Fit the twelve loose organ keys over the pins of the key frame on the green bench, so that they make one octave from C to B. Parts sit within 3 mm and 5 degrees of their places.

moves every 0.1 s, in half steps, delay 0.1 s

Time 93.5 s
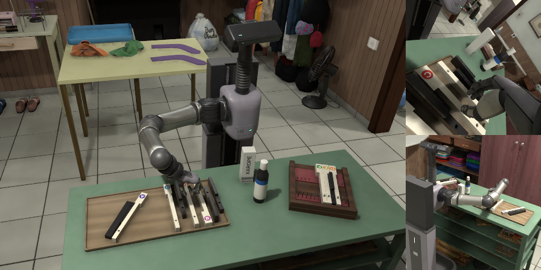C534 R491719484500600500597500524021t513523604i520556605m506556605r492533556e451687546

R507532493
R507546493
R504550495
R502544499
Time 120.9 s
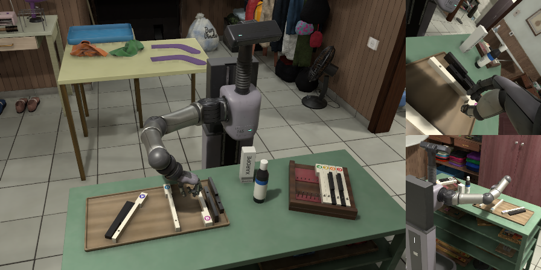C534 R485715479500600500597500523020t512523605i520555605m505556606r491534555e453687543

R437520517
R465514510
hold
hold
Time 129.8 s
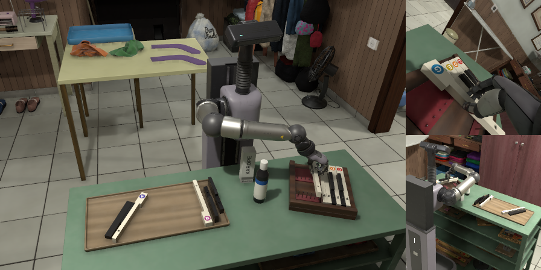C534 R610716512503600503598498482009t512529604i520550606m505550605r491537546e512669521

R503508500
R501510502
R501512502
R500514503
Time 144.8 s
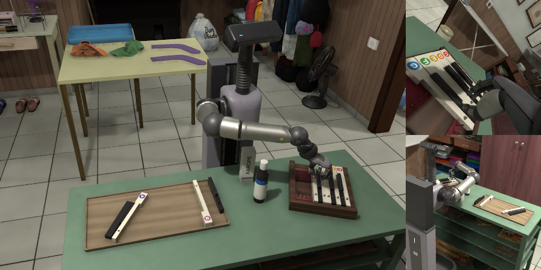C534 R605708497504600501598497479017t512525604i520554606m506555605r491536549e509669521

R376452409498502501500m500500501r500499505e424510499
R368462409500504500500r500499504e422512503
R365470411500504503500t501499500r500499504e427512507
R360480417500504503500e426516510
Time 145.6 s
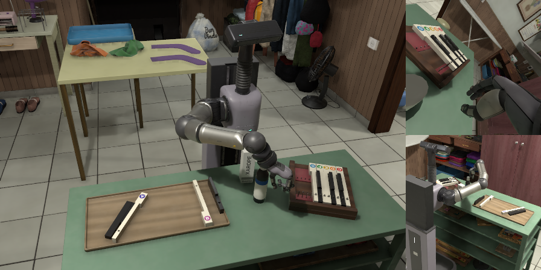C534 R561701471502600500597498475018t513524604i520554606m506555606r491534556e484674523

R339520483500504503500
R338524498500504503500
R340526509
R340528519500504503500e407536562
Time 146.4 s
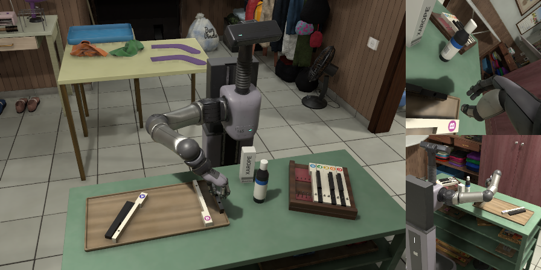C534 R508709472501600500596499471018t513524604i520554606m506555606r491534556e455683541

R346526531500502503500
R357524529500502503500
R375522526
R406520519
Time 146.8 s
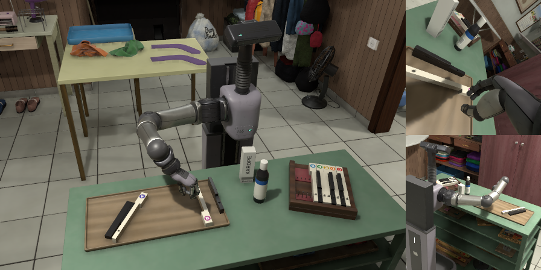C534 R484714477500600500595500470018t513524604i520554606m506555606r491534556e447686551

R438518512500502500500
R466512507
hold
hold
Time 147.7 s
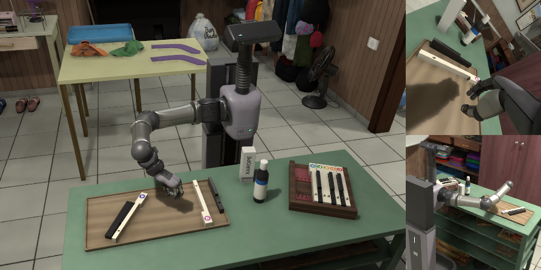C534 R475716478500600500595500469018t513524604i520554606m506555606r491534556e443688554

B500456500
B500447500
B500445500
B500449500
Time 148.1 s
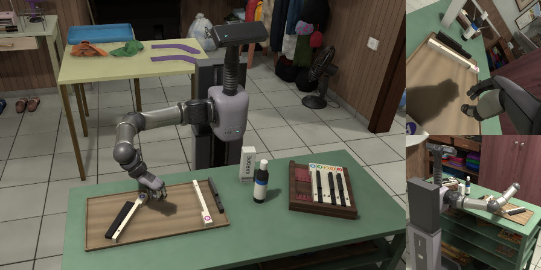C534 R455716473500600500595500469018t513524604i520554606m506555606r491534556e422688549

B500458500
B500471500
B500487500
hold
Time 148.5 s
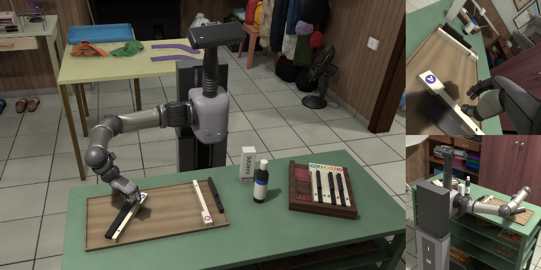C534 R438716469501600500595499469018t513524604i520554606m506555606r491534556e409688545

hold
hold
hold
hold
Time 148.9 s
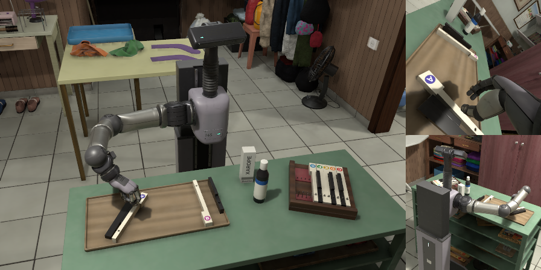C534 R440716469500600499595500470018t513524604i520554606m506555606r491534556e410688545

hold
hold
R502520499t500504500i500494500m500494500
R501542494501500502500
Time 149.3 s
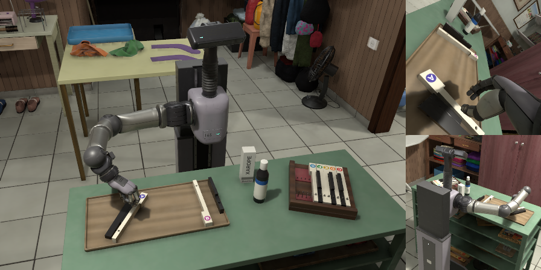C534 R440716469500600500595500469018t513524604i520554606m506555606r491534556e409688546

R501556494t500504500i500494499m500494499
R502556496t500504500i500494499m499494499
R502542499t500504500i500495500m500494500
R503528500t500504500i500496500m500495500
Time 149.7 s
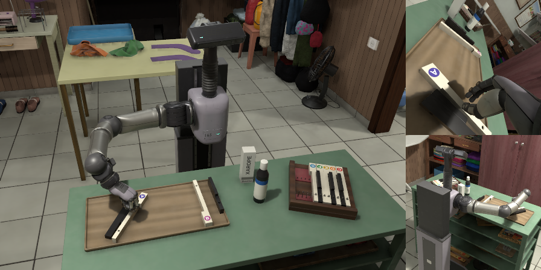C534 R440725468500600500595500469005t513529604i520547605m505547605r491534556e409689545

R509514503t500504500i500496500m500496500
R518504505t500504500
R525502507t500502500m500501500
R527502508t501506498i499498499m500498499r500500499
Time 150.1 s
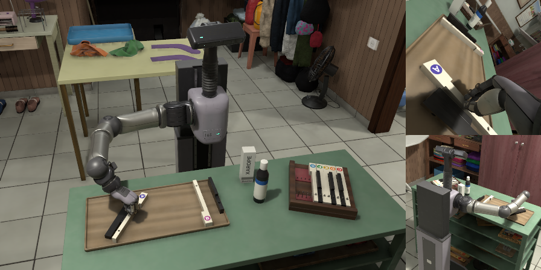C534 R441727469500600500595500469000t512531605i520543605m505542605r491534556e409689546

R521498505t501507498r500500498
R512490504i499498499
R507472503t501506498r500500498
R505456504t501506498i500497499m499497499r500500498
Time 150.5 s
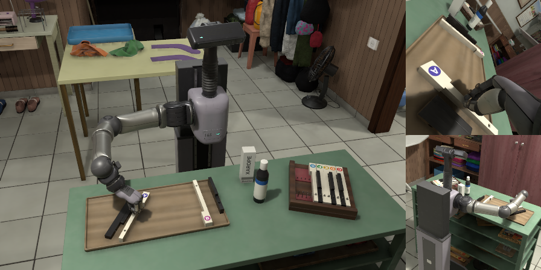C534 R444726469499600500595501469000t513534604i519542605m506541605r491534554e409689546

R503458505t501507498i500496499r500500498
R502470506t501508497i499496499m499496498r500500498
R502484506t501509497i499496499m500496498r500500498
Rt501510496i498495498m500495498r500500498
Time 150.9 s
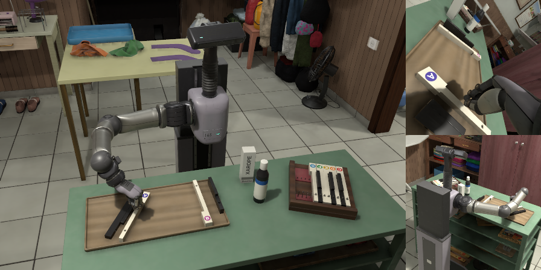C534 R444721470500600500595500469000t513535604i520541605m505541605r491534551e409688546

Rt501511495i498494497m500495497r500501498
Rt500504499i500498499m500499499r500501498
Rt500502500m500499500
Rm500499500
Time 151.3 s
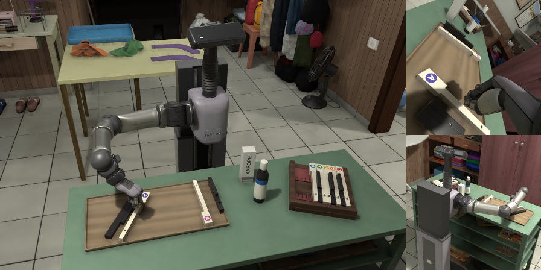C534 R444720470500600500595500469000t512534604i520541605m505541605r491535549e409688546

R500506500500496500500t500502499i499500500m500500499r500500501
R498520497502490499500t500497500i500505501m500506500r500499503
R498534497502486499500t500491500i500510500m500512500r500499505
R498544497t500490501i501513501m500513501r500499505
R500542500t500492500i500510500r500500504
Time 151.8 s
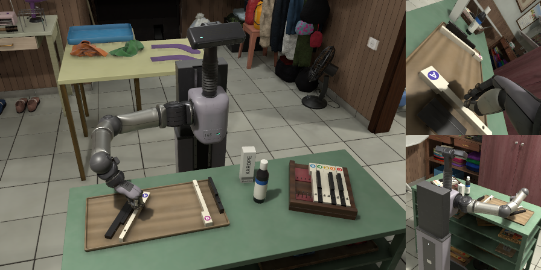C534 R443724470500600501597500474005t513530604i520547605m505549605r492534552e410689545

R501534502
R501522502500498500500r500500501
hold
hold
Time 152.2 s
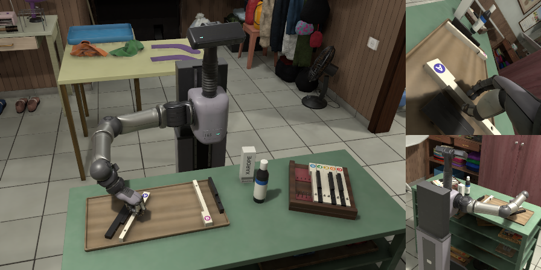C534 R443729470500600501597500476018t513524604i520555605m505555606r492534555e410689545

hold
hold
Rt500504500i500495500m500495500
Rm500494500
Rt500504500i500494500
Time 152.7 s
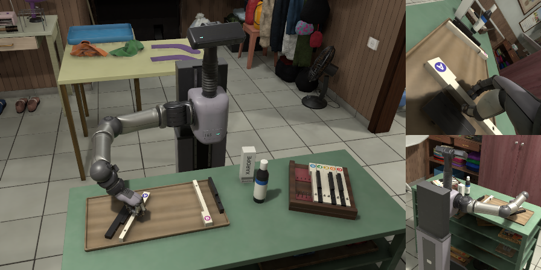C534 R443729470500600501597500476015t513525604i520553606m505553606r492534555e410689545

Ri500494499m500494499
Rt500503499i500498499m500498499
Rt501510497i499496498m500496498r500500498
Rt502516495i498495498m499494497
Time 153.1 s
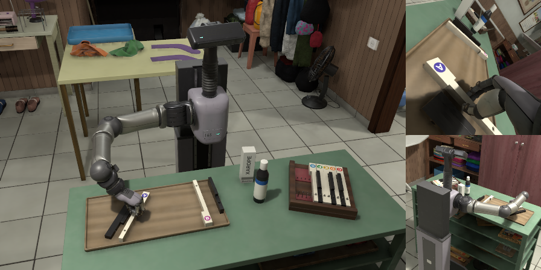C534 R443729470500600501597500476011t513526605i520549605m506550606r492534555e410689545

Rt502516495i498493498r500500497
Rm499492497
R503488500t501515495i499492497m500492496r500500498
R501474502r500500498
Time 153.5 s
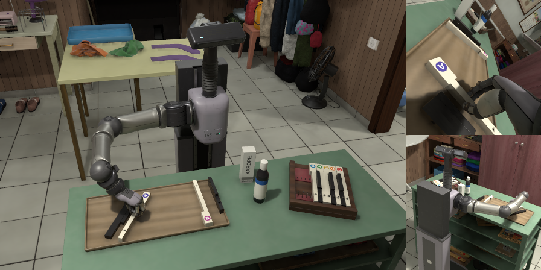C534 R443729470500600501597500476009t513528604i519550606m505549606r492534552e410689545

R503450500r500500498
R501432502
R501426502m499493497r500500498
R502432503
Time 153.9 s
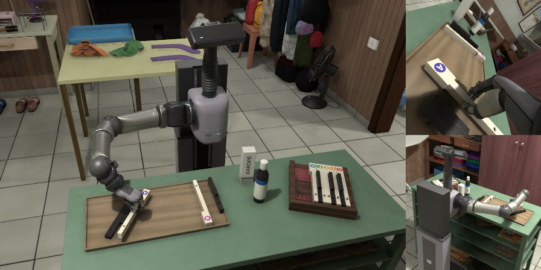C534 R443722470500600501597500476009t513528604i520549605m506549605r492534550e410687544

R502454503
R503474500r500501498
hold
hold
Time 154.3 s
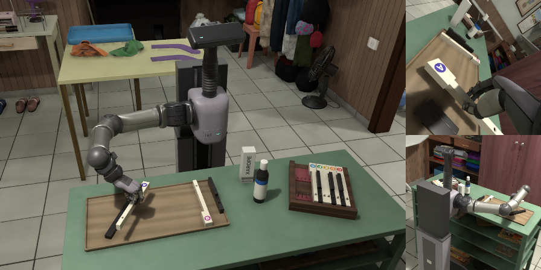C534 R443715470500600501597500476009t513528604i520549605m505549605r492535548e411686543

hold
Rr500501499
R508492504
R517484507
R542474515
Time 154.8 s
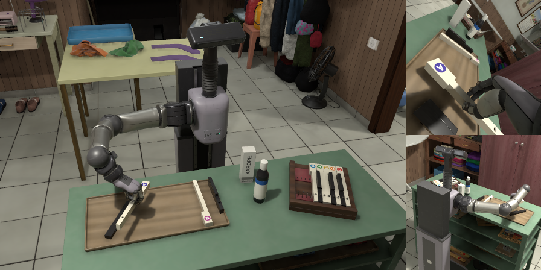C534 R444714470500600501597500476009t513528604i520549605m505549605r492536547e411686543

R572464523
R602456531
R627450538500498500500
R643446541e513486481
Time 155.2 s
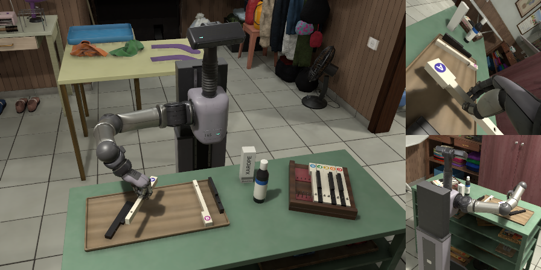C534 R455709473500600501597500476009t513528604i520549605m505549605r492536546e411684543

R650444544e521482471
R655442543499498498500e532474458
R655438543
R656436542500498497500
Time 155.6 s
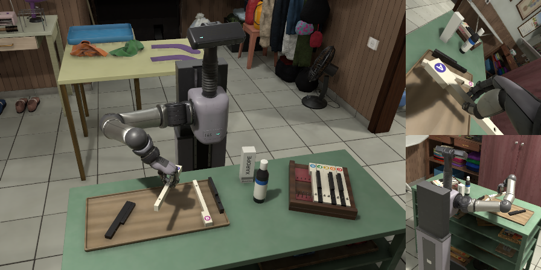C534 R479700480500600500597500477009t513528604i520549605m505549605r492536546e416680537

R655436541
R655438541502498499500
R657438540500498500500e583444444
R657440540500498500500e594444446
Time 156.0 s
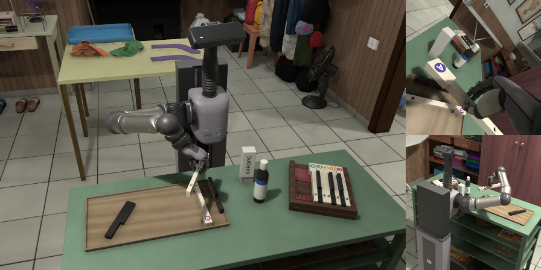C534 R504690486500600501598500478009t513528604i520549605m505549605r492536546e427671528

R658440538e605442451
R658444538499496498500e612442458
R661448539e621442467
R662458541e628448474
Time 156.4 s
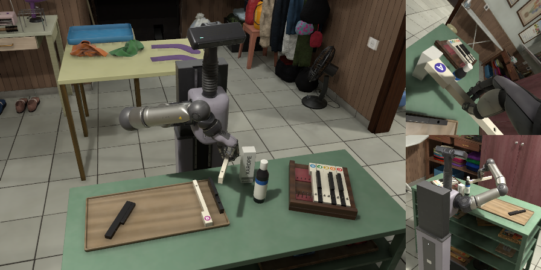C534 R529681492500600501598500480009t513528604i520549605m505549605r492536546e445662521

R664466539502498499500
R665482541502498499500
R665500541
R663522542499496498500e638490502
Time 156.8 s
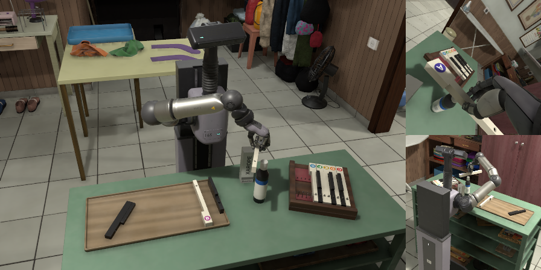C534 R555676498500600502598500481009t513528604i520549605m505549605r492536546e467655519

R656544542499496498500t500516494i499493498e632508503
R646568542e623522505
R634590538
R621608537499498498500
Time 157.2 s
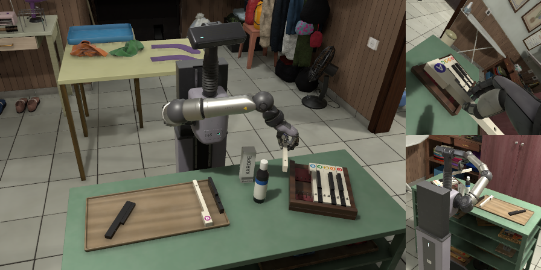C534 R580683505500600502599500483009t512528604i520550606m505550605r492536546e488657520

R608620537499496498500
R592624534
R575620528e567554505
R555602523e550550502
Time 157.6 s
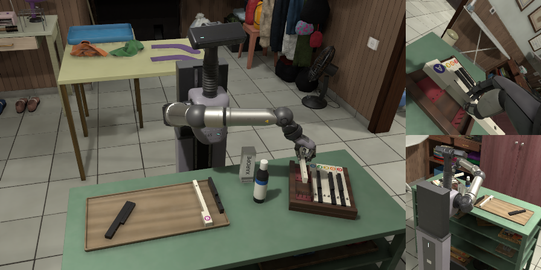C534 R598702510501600502599500484009t512528604i520550606m505550606r492536546e502664521

R536576516
R520548511
R509524506
R502510503
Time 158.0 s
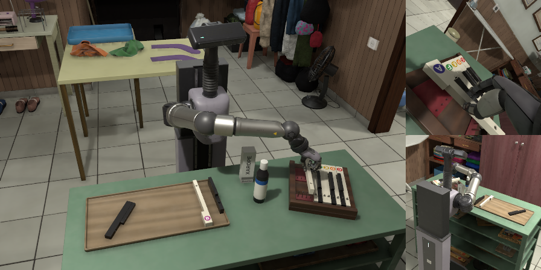C534 R604715513501600501599499485009t512528604i520550606m505550606r492536546e506669522

hold
hold
hold
hold
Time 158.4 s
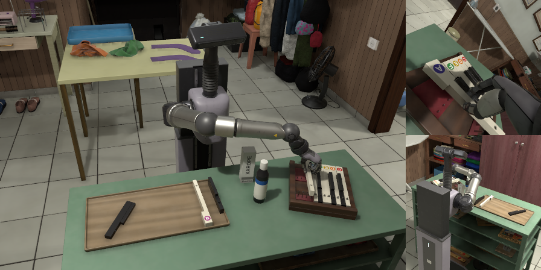C534 R604715513501600501599499485009t512528604i520550606m505550606r492536546e506669522

Rt502515495i499492497
hold
R498498501
hold
hold
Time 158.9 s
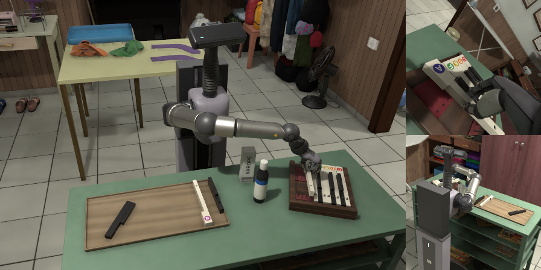C534 R604715513501600501599499485009t512528604i520549605m505550606r492536546e506669522

R497498502502502499500
R492500503501506494500
R490504502501508494500
R491508501
R496512501
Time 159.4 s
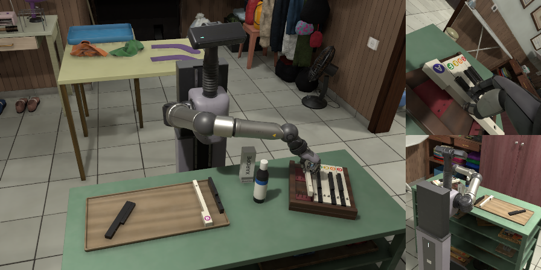C534 R603716513503600502598497482009t512528604i520549605m505550606r492536546e504668521

R500512503500502500500
R501514502
R500514503
R498514501
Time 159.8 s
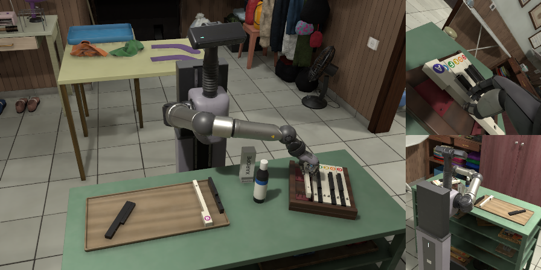C534 R603718513504600502598497481009t512528604i520549605m505550606r492536546e504668521

R500514500
R501512502500502500500
R503512500502504499500
R503512500
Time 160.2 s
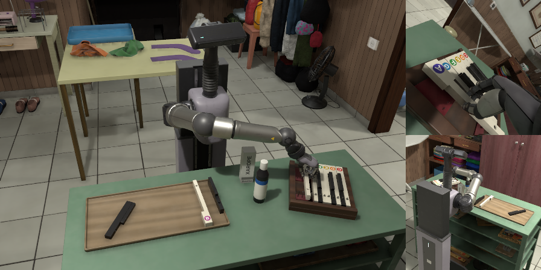C534 R603721513503600502598497480009t512528604i520549605m505550606r492536546e504669521

R501512502
R500512500502502499500
R500512500
R500510500504502499500
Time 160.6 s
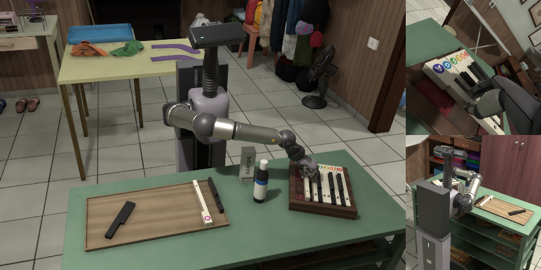C534 R603723513504600503598497478009t512528604i520549605m505550606r492536546e505670520

hold
hold
R500498503500500500500
Rt503516495
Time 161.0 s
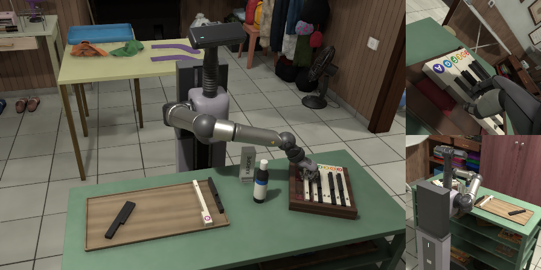C534 R603724513504600504597497478009t512528604i520549605m505550606r492536546e505671520

hold
Rt503514495m500493497
R500500500t501506498i499497499m500497499
Rt499500500i500501500m500501500
R498490501t500498500i500502500m500502500
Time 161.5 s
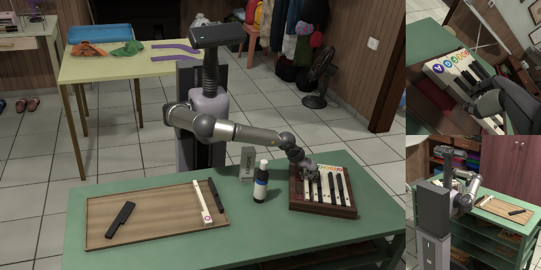C534 R603724513504600504597497478011t512527604i520550606m505550606r492536546e505671520

R498472501t500497500i500503500m500503500
R493446490500504500500t500496500i500504500m500504500
R486424473500510500500t500497500i500504500m500504500e485474503
R467418442500532500500t500499500r500499504e473460504
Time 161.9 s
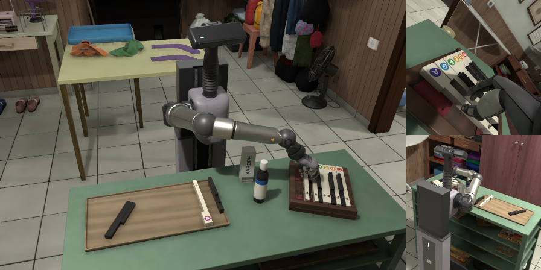C534 R602718511504600504597497476019t512523605i520554606m505555606r492536546e503668521

R447422410498558501500r500498506e464446508
R424434384498582501500r500498507e459434514
R409444376498598501500e460432520
R394452376498606501500r500500503e463436524
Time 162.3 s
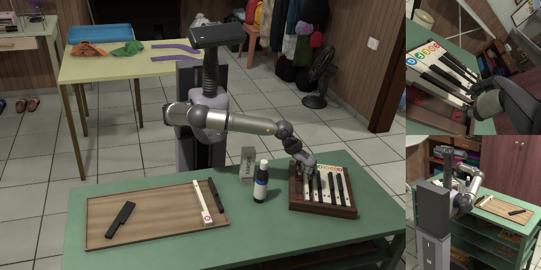C534 R592707495505600502581498441020t512523604i520556606m505556606r492534553e497659522

R382458383498610501500r500500502e468444525
R370466393500610503500e470450523
R359474406500612503500e472456522
R348486425500612503500e469460522
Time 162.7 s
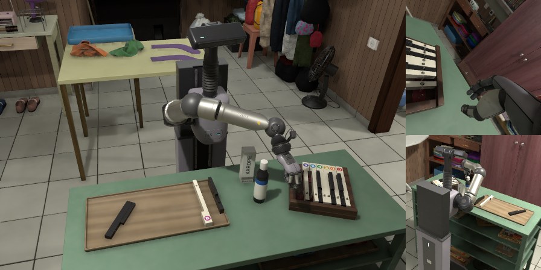C534 R572701476504600500533498405020t512523604i520556606m505556606r492534555e492650526

R339496444500612503500e468464520
R333506467500612503500e462466519
R329516490502612503500e461470517
R331528513502612503500e460472516
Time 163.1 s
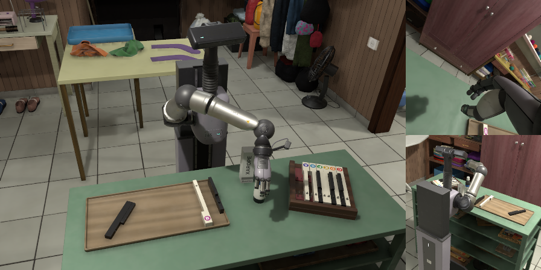C534 R546701469502600498471499404020t512523604i520556606m505556606r492534555e486644529

R334538531502612503500e459476514
R341546548502608503500e459478514
R348554562504606502500e456484511
R365558569504594502500e457488508
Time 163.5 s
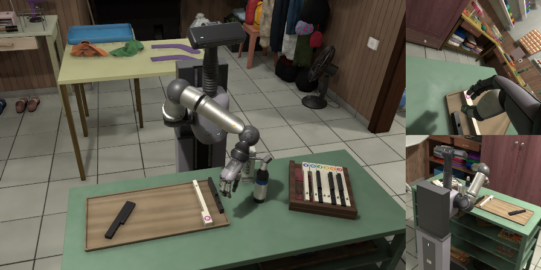C534 R520708474501600498422500438020t512523604i520556606m505556606r492534555e479641531

R385560570503580500500
R415554559503556500500
R444544546501534502500
R469530529
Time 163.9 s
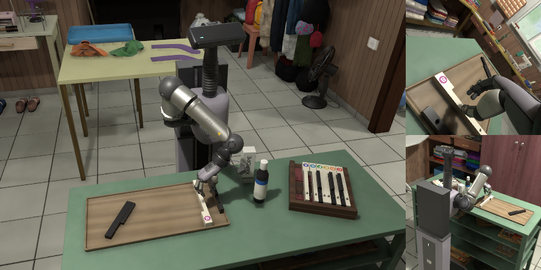C534 R504717484501600499405500470020t512523604i520556606m505556606r492534555e473639532

R486516515501508502500
hold
R500502503
hold
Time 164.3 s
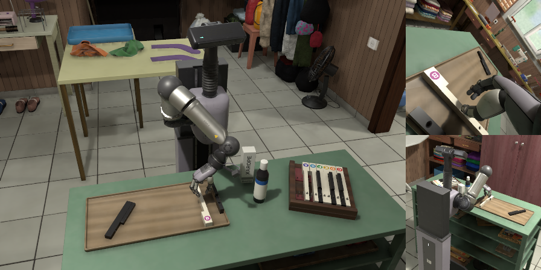C534 R502719485500600499404500473020t512523604i520556606m505556606r492534555e472639532

hold
hold
hold
R504500502
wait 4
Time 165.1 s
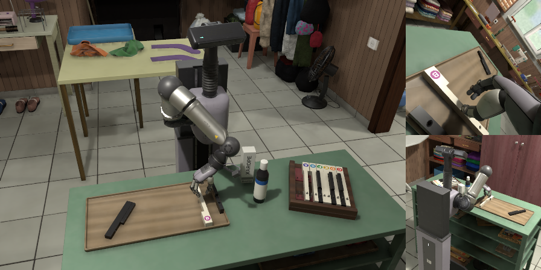C534 R502719485500600500404500473020t512523604i520556606m505556606r492534555e473639532

R501514502
R498530501
R498544501503500500500e506518481
R498548501e507520478
R500540503e506518481
